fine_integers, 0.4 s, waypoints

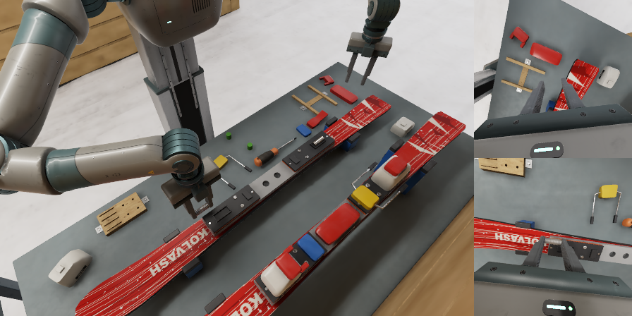R 513 -269 140, -1 0 -100, 0 100 0, 43. L 451 474 144, 0 0 -100, 86 51 0, 45. Base. Camera 833 -361 801, -48 33 -81, 62 78 -4
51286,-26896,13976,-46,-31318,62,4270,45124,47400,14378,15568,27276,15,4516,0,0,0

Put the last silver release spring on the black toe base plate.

54675,-22671,13319,-51,-31395,37,3289,45092,47445,14351,15564,27271,13,4517,2,-3,2
